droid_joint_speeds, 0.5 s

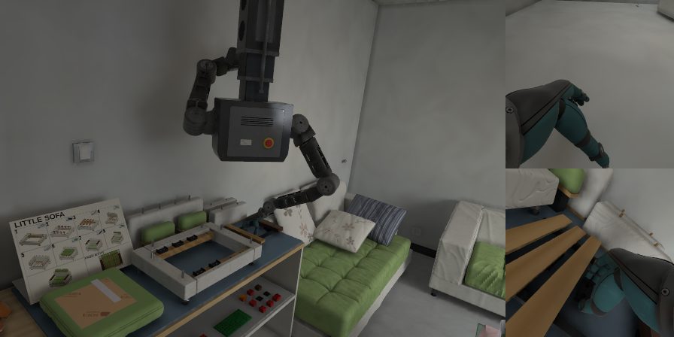R joints -29 32 -36 104 2 -25 7, 209 -123 29, -1 1 -100, 76 65 0, 40, tips 15 21 124, 24 76 125, 6 76 125, -10 41 58. L joints 133 -8 -84 68 57 -89 19, 530 -138 911, 67 51 -54, -71 65 -27, 96, tips 15 12 123, 21 -106 124, 4 -106 125, -13 -107 122. Torso joints 584. Base. Camera -1442 463 864, 92 -31 -25, -30 -95 9

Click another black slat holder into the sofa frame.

[-0.12, 0.17, -0.02, 0.41, 0.01, -0.22, -0.03, 0.74, 0.002, 0.001, 0.000, 0.001, 0.002, 0.000, 0.000, 0.000, 0.000, 0.000, 0.002, -0.002, 0.00, 0.00, 0.00, 0.00, 0.00, 0.00, 0.00, 0.00, 0.000, 0.000, 0.000, 0.000, 0.000, 0.000, 0.000, 0.000, 0.000, 0.000, 0.000, 0.000, 0.000, 0.000, 0.000, 0.000]
